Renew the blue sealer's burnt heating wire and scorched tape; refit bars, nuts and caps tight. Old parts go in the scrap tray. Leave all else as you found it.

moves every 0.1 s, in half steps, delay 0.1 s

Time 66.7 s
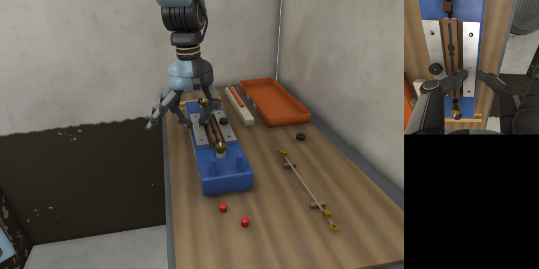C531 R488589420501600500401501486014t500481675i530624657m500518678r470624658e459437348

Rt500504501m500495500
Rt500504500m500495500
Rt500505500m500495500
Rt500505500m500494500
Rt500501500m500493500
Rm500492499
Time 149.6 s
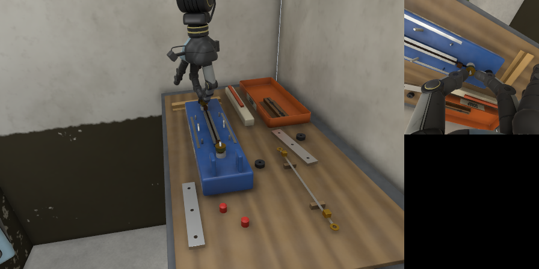C531 R493583453499600500466500594011t500481676i530624657m500516678r470624657e457447370

R502504502498600500500
R504504499500598500500
R504504501500598500500
R502502500500598500500
R504504503500598500500
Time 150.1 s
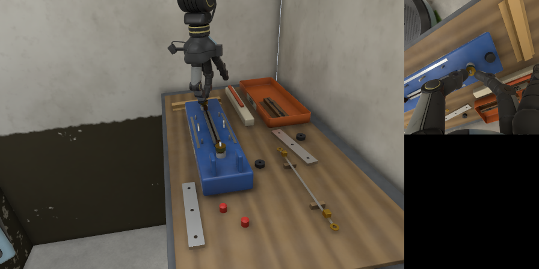C531 R494583453500600500555500584011t500481676i530624657m500516678r470624657e448445376

R504504501500598500500
R502504498500598500500
R500502500500598500500
R502504500500598500500
R502504500500598500500
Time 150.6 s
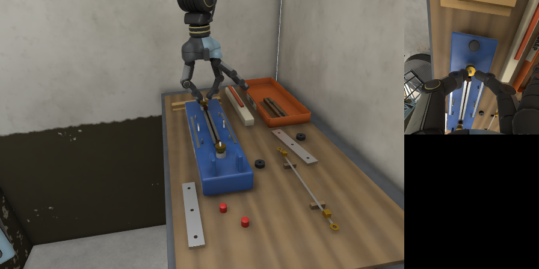C531 R494583452500600501600500508011t500481676i530624657m500516678r470624657e439444383

R500504498500600500500
R500504500500600500500
R500504500498598500500
R502504500498598500500
R500502502500598500500
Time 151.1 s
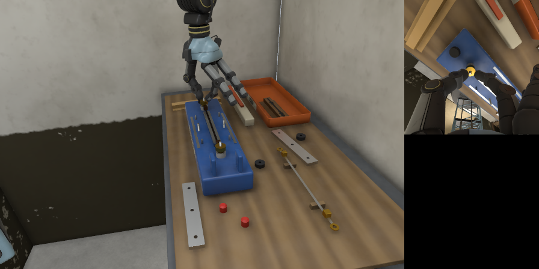C531 R494583452500600500567500425011t500481676i530624657m500516678r470624657e429446390

R500502502500598500500
R500504502500598500500
R500506502500598500500
R500504502500598500500
R500504502500596500500
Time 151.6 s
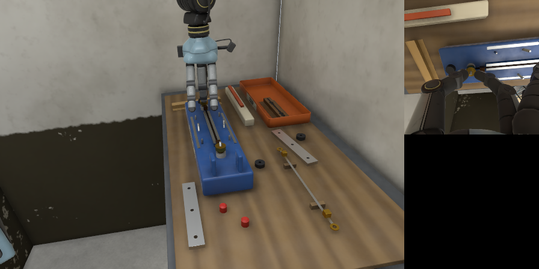C531 R493583452500600500481500402011t500481676i530624657m500516678r470624657e420449397

R500512502498566500500
R502520500498524500500
R504518501500472500500
R504512499500428500500
R504510501498404500500m500501501e535472461
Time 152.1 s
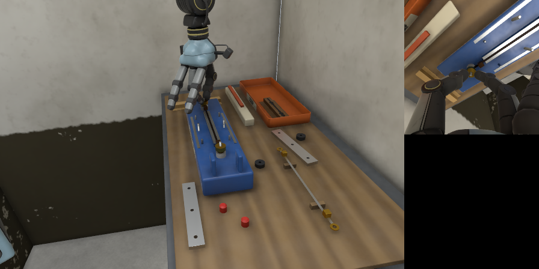C531 R493585452500600500459500409011t500482675i530624657m500516677r470624657e419450398

R502510502498398500500e537472460
R502510502500398502500t500499501e534476463
R502510502500398502500e530480464
R502510500498398500500e530482464
R500510500498398500500m500499500e530482464
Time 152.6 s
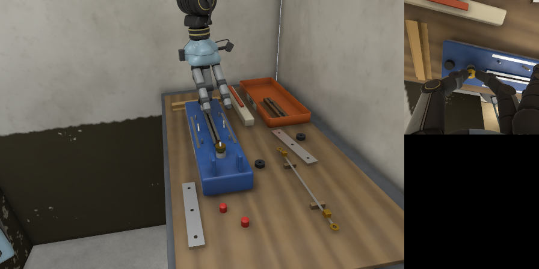C531 R494585452500600501547500412012t500482675i530624657m500517678r470624657e430446391

R502510500498398502500
R502510500498398502500
R502510500500398500500t500499501
R502510500500398500500
R504510501498398500500
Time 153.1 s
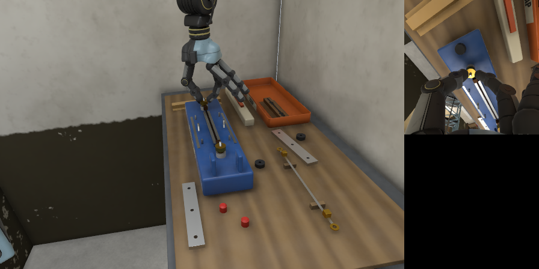C531 R494585452500600501599500484012t500481676i530624657m500517678r470624657e439445383

R504510503498398500500
R502510502500398500500
R502510500500398500500m500499499
R502510500500398500500
R502510502500398500500
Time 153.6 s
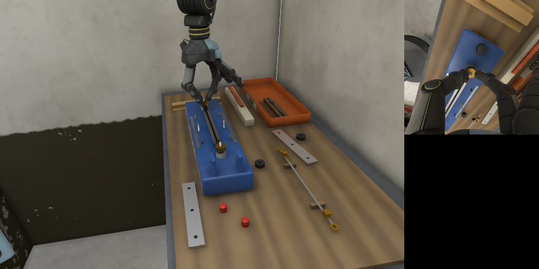C531 R494585453500600500572500569012t500481676i530624657m500517678r470624657e448446377

R502510502500398500500
R502510502500398498500
R502510502500398498500
R502510502500400500500m500499500
R504510503500400500500
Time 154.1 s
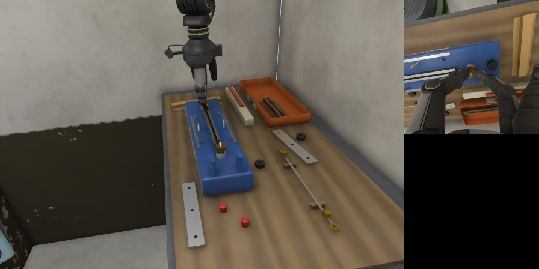C531 R493585453500600500489500599012t500482676i530624657m500517678r470624657e457447371

R502510502500398500500
R502510502500398500500
R502510502502398500500
R502510502502398502500
R502510502500400502500e539512462
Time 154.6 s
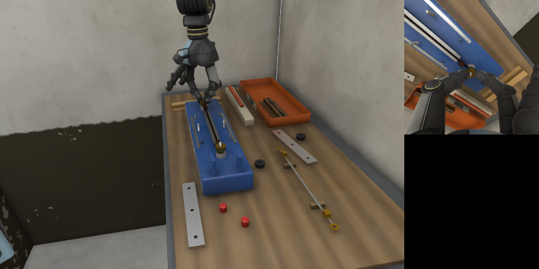C531 R493585452500600500415500552012t500482676i530624657m500517678r470624657e467451364

R502510502500402500500t500498501e536514463
R502510502500402500500
R502510502500402500500m500499500
R502510502500402502500
R502510502500402502500t500498502
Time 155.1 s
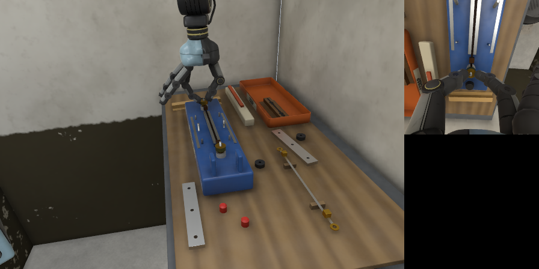C531 R493585452501600499406501467012t500481676i530624657m500517678r470624657e476457357

R502510502502408502500
R500502502502438500500
R500494502500474500500
R499494504
Rt500500499m500501500
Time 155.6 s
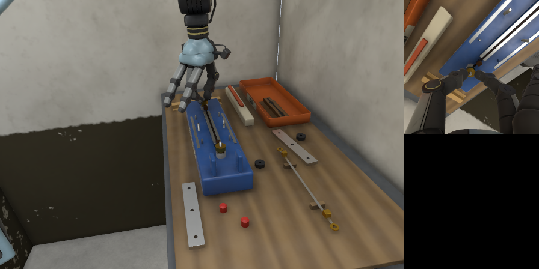C531 R493583452501600500436500423013t500480677i530624657m500516678r470624657e480459353

Rt500501499
hold
R502502502500504500500t500501499
R502504502500534500500
R501504504500570502500
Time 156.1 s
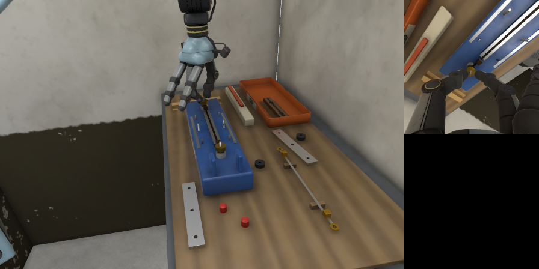C531 R493583452500600500434500425013t500481676i530624657m500517678r470624657e480459354

R499504506500588502500
R501502504500594500500
R502502502500596500500e459464514
R501502504500596500500
R501504504500596500500
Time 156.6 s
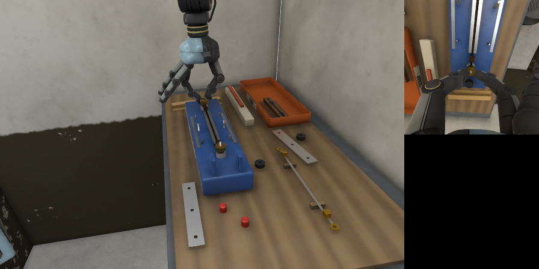C531 R493583452500600500400500499012t500481676i530624657m500517678r470624657e471453360

R501504504500596500500
R501502504500596500500
R504502503500596500500
R504502503500596500500
R504504503500598500500
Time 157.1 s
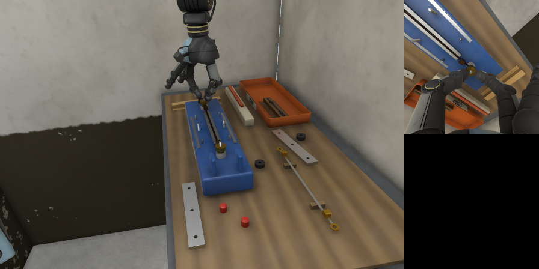C531 R493583453500600500437500577012t500481676i530624657m500517678r470624657e461448367

R504504503500598502500
R504502503500600502500e464480512
R504502503500600500500
R504504501500600500500
R502506500500598500500
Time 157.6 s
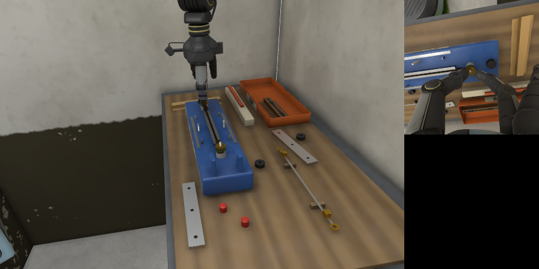C531 R494583453500600500524500597012t500481676i530624657m500517678r470624657e452445373

R502504500500598500500
R502502502500600500500
R502502500500600500500
R502504500500600500500
R502504498500600500500
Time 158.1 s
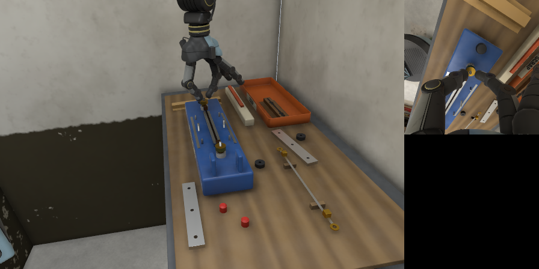C531 R494583452500600501592500540012t500481676i530624657m500517678r470624657e443444380

R502504500500598500500
R502504500500598500500
R502504500500600500500
R500504500500600500500
R500504500500600502500e461494514
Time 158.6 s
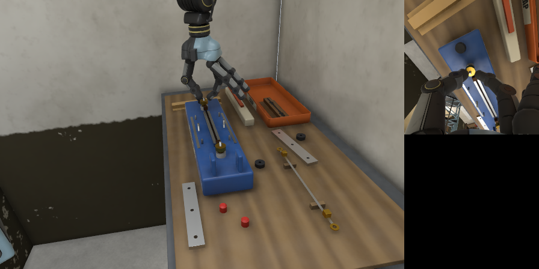C531 R494583452500600501587500450012t500481676i530624657m500517678r470624657e433445387

R500504500500600502500
R500504500498600500500
R498504502498598500500
R500504502500596500500
R502504502500596500500
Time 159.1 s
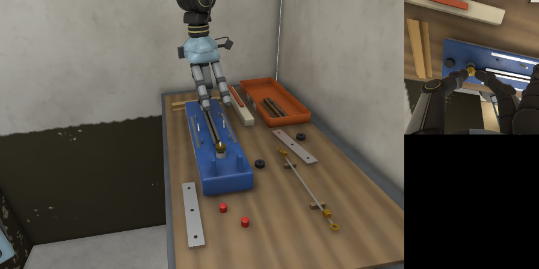C531 R493583452500600500513500401012t500481676i530624657m500517678r470624657e424447394

R500504502500596500500
R499504504500594500500
R502510502498570500500
R502518500498532500500
R502518502500482500500
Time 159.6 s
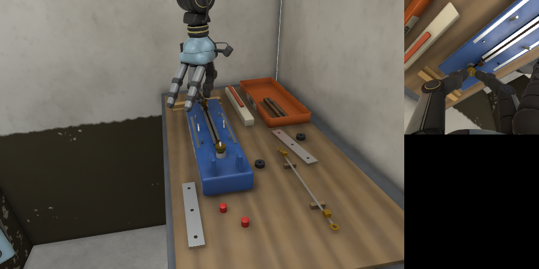C531 R493584452500600500441500420012t500481676i530624657m500517678r470624657e417451400

R502512500500436500500
R502510500498410500500m500499500
R502510500498400500500
R502510500500398500500
R502510500500396502500e539476458
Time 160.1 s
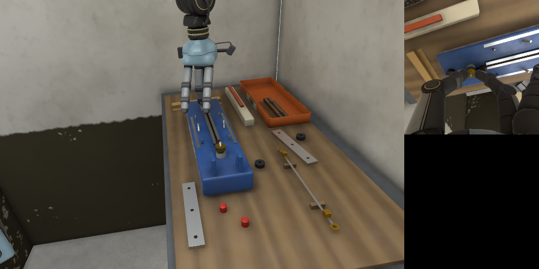C531 R494585452501600500501500400013t500481675i530624657m500517678r470624657e424447394

R502510502498396502500e539480460
R504510503498396500500t500500501
R502510500498398500500
R502510500500398500500
R504510501500398502500
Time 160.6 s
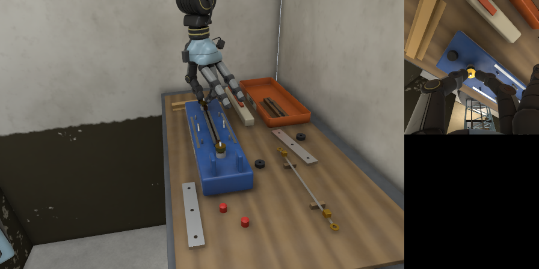C531 R494585452501600500581500441013t500481676i530624657m500517678r470624657e435445386

R504510501498398500500
R504510503498396500500m500498500
R502510502498396500500
R504510503500398500500
R504510503500398500500
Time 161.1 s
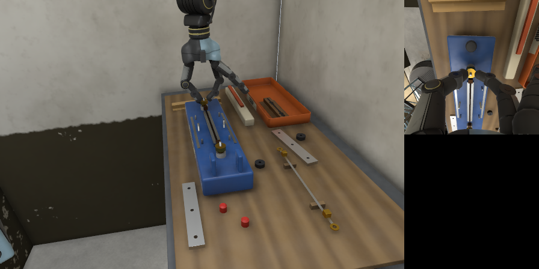C531 R494585453500600500596500530012t500481676i530624657m500517678r470624657e444445380

R502510502500398500500
R502510500500398500500t500501500
R502510500500396500500
R502510502500396500500
R502510502500398500500
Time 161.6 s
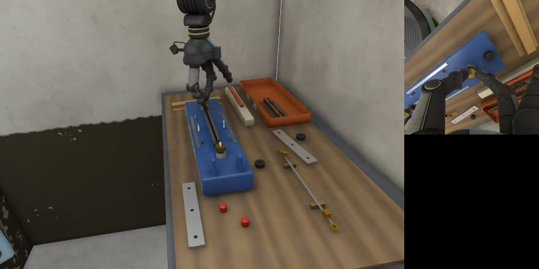C531 R493584453500600500533500594012t500481676i530624657m500517678r470624657e454447373

R502510502500398500500
R502510502500398500500
R502510502500398500500
R502510502502398500500m500498499e537504461
R502510502502398500500e537506461
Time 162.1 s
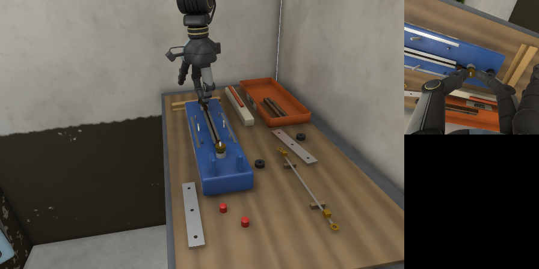C531 R493584453500600499445501584012t500481676i530624657m500517678r470624657e463449366

R502510502500400500500e534508465
R502510502500402500500
R502510502500402500500
R502510502500402502500
R500510502500400502500
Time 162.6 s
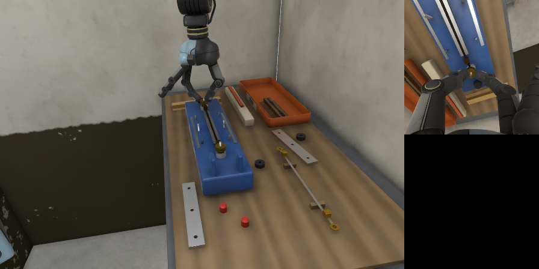C531 R493584452501600499400501510012t500481676i530624657m500517678r470624657e473454360

R502510502502400502500m500498499
R500510502502402500500
R500510502500406500500
R500506502500422500500
R502498502500458502500
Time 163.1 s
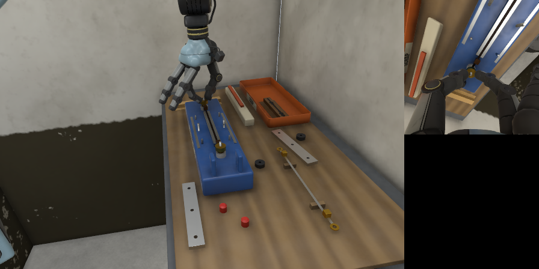C531 R493584452501600500428501430012t500481676i530624657m500517678r470624657e481460353

R500492502
hold
Rm500501501
hold
hold
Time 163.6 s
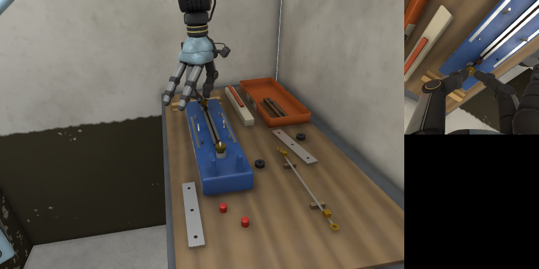C531 R493583452500600500436500423011t500482676i530624657m500516678r470624657e481460352

R502502502500538500500
R502502502500578500500e468468507
R501502504500594500500
R501504504500596500500
R501502504500596500500
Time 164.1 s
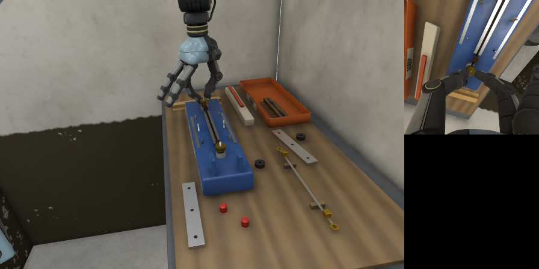C531 R493583452500600500406500467011t500482676i530624657m500517678r470624657e475455356

R501502504500596500500
R503504505500594500500
R503504505500596502500
R501504504500598502500
R504504503500598500500
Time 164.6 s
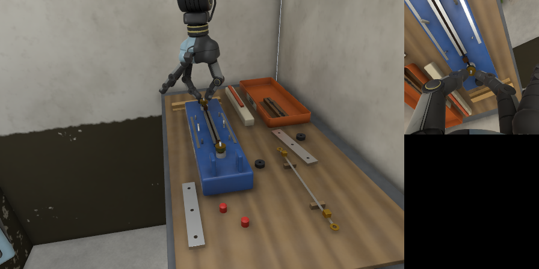C531 R493583453500600500415499553011t500482676i530624657m500517678r470624657e466450363

R504502503498598500500
R504502503498598500500
R504504503500598500500e461478514
R504504503500598500500
R504502501500600500500
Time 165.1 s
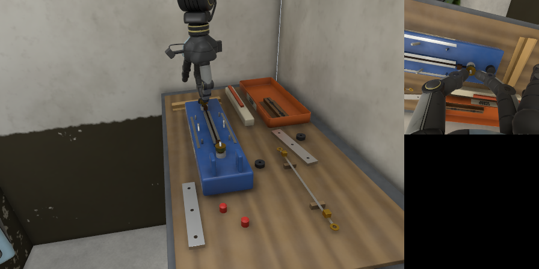C531 R494583453500600500490500600011t500482676i530624657m500517678r470624657e456447370

R502504502500600500500
R502504500500598500500
R504504501500598500500
R502502500500598500500
R502502500500598500500
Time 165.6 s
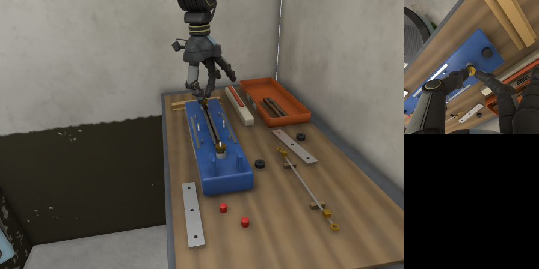C531 R494583453500600500573500568011t500482676i530624657m500517678r470624657e447445377

R502504500500600500500
R502504500500600500500
R500504500500598500500
R500504500500598500500
R502504500500598500500
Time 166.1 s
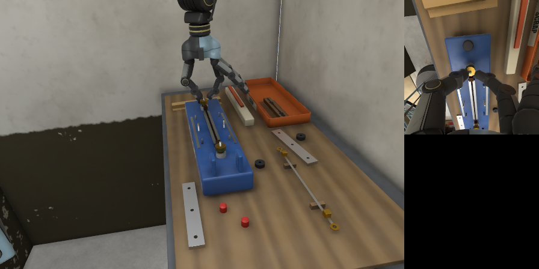C531 R494583452500600501598500483011t500482676i530624657m500517678r470624657e437444383

R502504500498598500500e461492514
R500504500498598500500
R500504502500600500500
R500504502500600500500
R500502502500598500500
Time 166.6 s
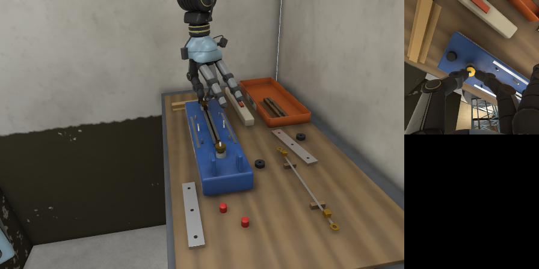C531 R494583452500600500545500411011t500482676i530624657m500517678r470624657e429446390

R500502502500598500500
R500508502500576500500
R500518502498538500500
R502520500498488500500
R504512501500440500500t500499500
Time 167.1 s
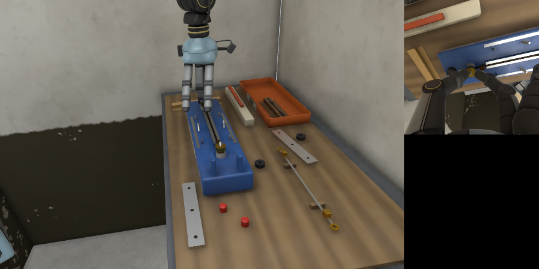C531 R494584452500600500485500401011t500482676i530624657m500517678r470624657e424448395

R504510501500410500500
R504510501500400500500
R502510502498396500500
R502510502498396500500
R502510502498396500500
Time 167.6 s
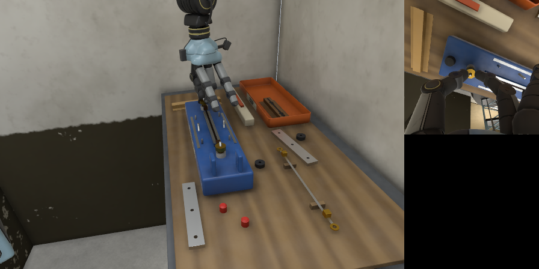C531 R494584452501600500562500422012t500481676i530624657m500517678r470624657e433446388

R502510500498396500500
R502510500500396502500
R502510500500396502500
R502510500498396500500t500499501
R502510500498398498500m500500499
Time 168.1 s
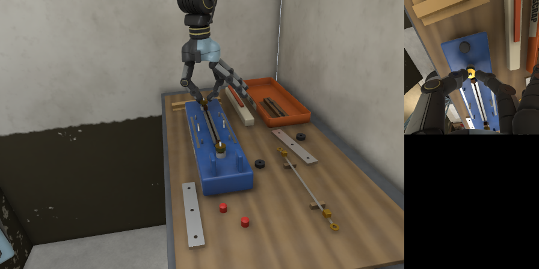C531 R494584453500600501600500504012t500481675i530624657m500517678r470624657e442445381

R502510502500398500500
R504508503500396500500e539494462
R504510503500396500500m500499500
R502510500500396500500
R502510502500396500500
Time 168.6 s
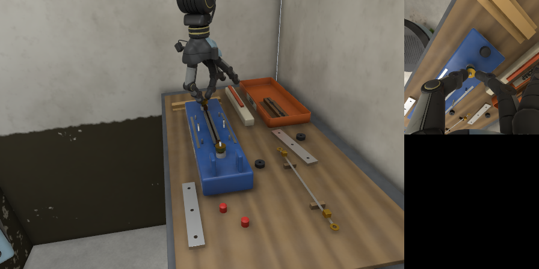C531 R494584453500600500556500583012t500481676i530624657m500517678r470624657e452446374

R502510502500396500500t500499501
R502510502500396500500
R502510502500396500500
R502510502500398500500
R502510500502400500500
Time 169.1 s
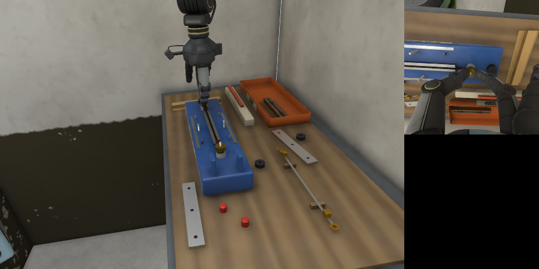C531 R493584453500600499467501594012t500482676i530624657m500517678r470624657e461449368

R502510500502400500500m500500501
R502510502500400500500
R502510502500408500500
R502510502500442500500t500498502m500499500
R502510502502476500500
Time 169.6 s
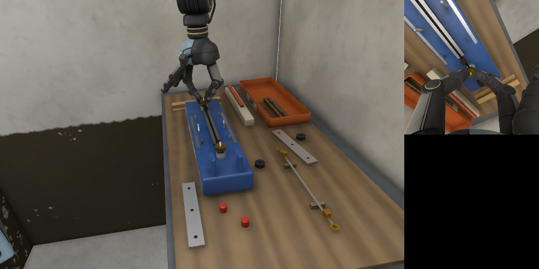C531 R493584452500600500407500538012t500482676i530624657m500517679r470624657e469452362

R501510504
hold
Rt500498501m500499499
R501510504
hold
R502504502500500500500 B500500500
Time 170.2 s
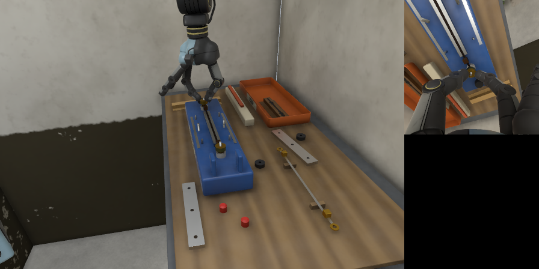C531 R493584452501600500406501534012t500482676i530624657m500517678r470624657e469452361

hold
Rt500497500
R499506504m500498500
Rt500500499m500499500
R504504503t500498499m500502500
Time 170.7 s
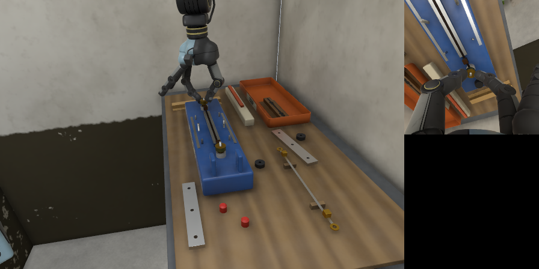C531 R493584452501600500406501534014t500479676i530624657m500516678r470624657e469452361

R505504505t500495499m500507500
R505504507500500502500t500490500m500512500
R503502505500498502500t500492500m500512500
R504502503t500496500m500506500
Rm500501500
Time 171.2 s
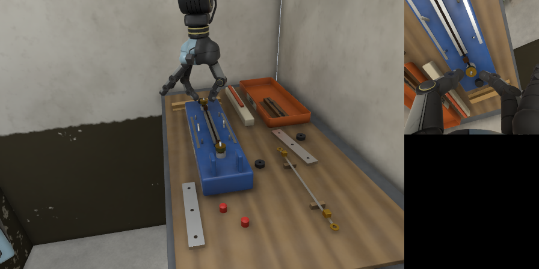C531 R494584453500600500406500533034t500470676i530624657m500528678r470624657e470452361

R502508502
R502516502
R502524500
hold
hold
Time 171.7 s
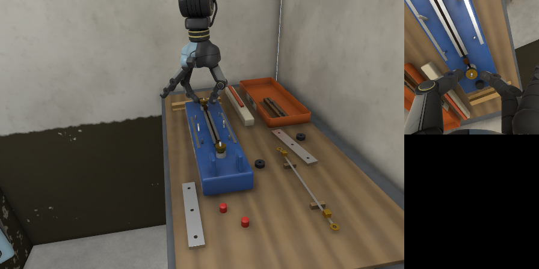C531 R494587453500600500406500533034t500470676i530624657m500527678r470624657e471454362

R502504502
hold
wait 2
R500502502
R498504502
hold
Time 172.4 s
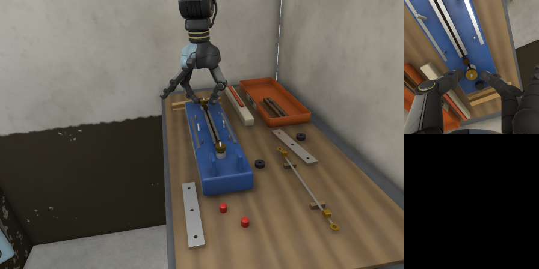C531 R493587453500600500406500533034t500470676i530624657m500527678r470624657e470454362

hold
R502502500
Rt500504500m500497500
Rt500505500m500496500
Rt500505500m500496500
Rt500505500m500496500
